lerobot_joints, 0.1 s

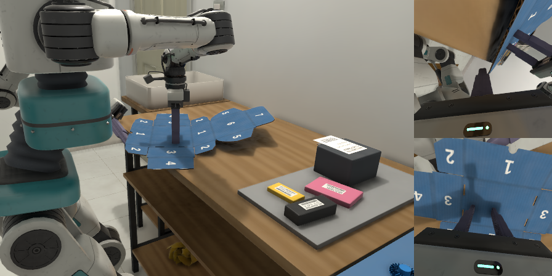R joints 91 -8 -108 83 -87 72 -69, 373 107 795, 0 0 -100, 36 93 0, 50. L joints -42 23 20 120 100 -80 38, 224 165 780, 21 -91 -35, 69 -12 71, 0. Torso joints 321. Base. Camera -17 -884 1189, 43 83 -35, 89 -45 3
{"right_j1.pos": 90.8, "right_j2.pos": -8.2, "right_j3.pos": -107.9, "right_j4.pos": 82.6, "right_j5.pos": -86.8, "right_j6.pos": 72.3, "right_j7.pos": -68.6, "right_grip.pos": 39, "left_j1.pos": -41.6, "left_j2.pos": 23.3, "left_j3.pos": 19.8, "left_j4.pos": 120.0, "left_j5.pos": 100.5, "left_j6.pos": -79.7, "left_j7.pos": 37.6, "left_grip.pos": 0, "t1.pos": 321.2, "forward.pos": 0.0, "left.pos": 0.0, "turn_left.pos": 0.0}

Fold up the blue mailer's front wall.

{"right_j1.pos": 89.7, "right_j2.pos": -8.3, "right_j3.pos": -108.7, "right_j4.pos": 82.0, "right_j5.pos": -87.2, "right_j6.pos": 71.4, "right_j7.pos": -68.6, "right_grip.pos": 39, "left_j1.pos": -40.7, "left_j2.pos": 24.6, "left_j3.pos": 20.6, "left_j4.pos": 123.2, "left_j5.pos": 101.2, "left_j6.pos": -79.5, "left_j7.pos": 42.3, "left_grip.pos": 0, "t1.pos": 320.2, "forward.pos": 0.0, "left.pos": 0.1, "turn_left.pos": 0.0}
